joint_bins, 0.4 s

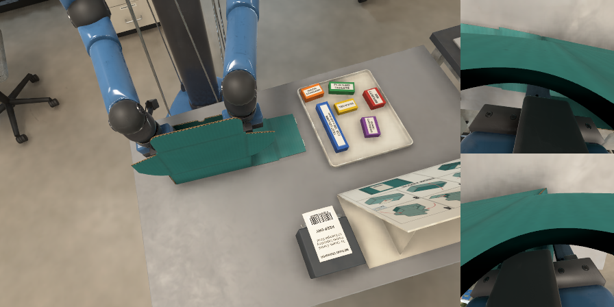R joints -12 7 84 12 -88 11, 466 -84 53, 0 21 -98, 2 -98 -21, 51. L joints -14 6 86 0 -92 15, 462 119 55, 0 0 -100, 2 -100 0, 2. Torso joints 798. Base. Camera 862 73 805, -43 0 -90, 19 98 -10

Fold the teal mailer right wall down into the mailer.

113 121 130 101 149 143 127 128 128 128 128 128 128 0 128 128 128 128
